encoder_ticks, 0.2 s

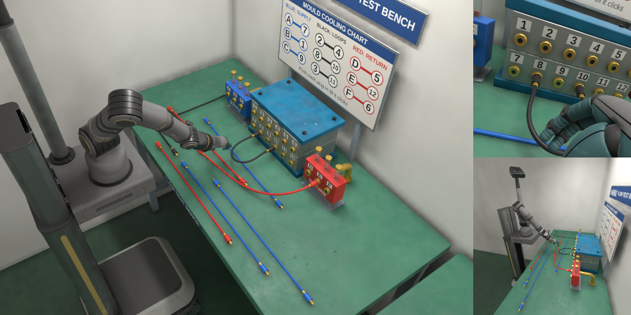R joints 78 36 55 137 -10 -15 2, 449 -64 92, 19 41 -89, 93 -37 3, 27, tips 13 20 104, 20 59 105, 6 59 105. Torso joints 596. Base. Camera -92 -1039 1190, 37 59 -72, 84 -54 0
2938,2463,2672,3602,1931,1882,2074,27,13,20,104,20,59,105,6,59,105,596,0,0,2048

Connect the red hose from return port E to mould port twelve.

3016,2580,2720,3600,1788,1927,2017,27,13,20,104,21,59,106,6,59,105,596,0,0,2048
